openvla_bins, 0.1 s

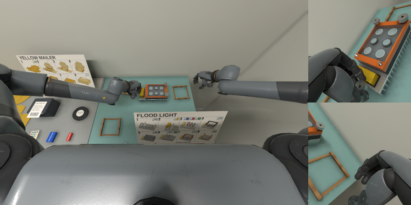R 303 -122 701, 1 46 89, -41 -81 43, 35, tips 17 21 124, 26 72 124, 6 72 124, -13 40 67. L -117 -65 709, 0 47 88, -49 77 -41, 17, tips 16 -28 124, 25 -60 125, 6 -63 125, -13 -42 57. Base. Head 0 62. Camera 688, 0 -47 -88

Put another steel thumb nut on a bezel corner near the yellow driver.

128 128 128 128 128 128 92 128 128 128 128 128 128 128 128 128 128 128 128 141 110 131 128 128 128 7 128 128 128 128 128 128 128 128 128 128 128 128 128 128 128 128 128
